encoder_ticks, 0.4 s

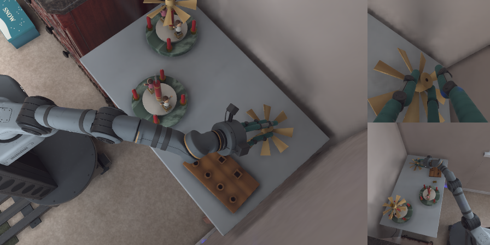R joints 44 9 61 41 53 41 4, 726 -600 81, 86 -29 -42, 40 -14 91, 37. Torso joints 510. Camera 323 -652 1051, 20 23 -95, 77 -63 0
2552,2154,2738,2517,2652,2518,2097,37,510

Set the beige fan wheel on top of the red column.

2558,2178,2573,2656,2618,2656,2020,34,510
